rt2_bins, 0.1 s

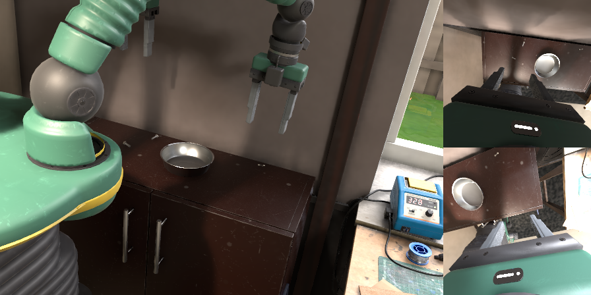R 451 -412 243, -1 6 -100, 4 -100 -6, 66. L 552 7 299, 3 0 -100, -2 -100 0, 66. Base. Camera -467 -678 651, 83 33 -45, 42 -90 11

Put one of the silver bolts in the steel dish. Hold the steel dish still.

0 138 140 118 134 129 131 144 135 127 112 128 125 126 155 128 128 128
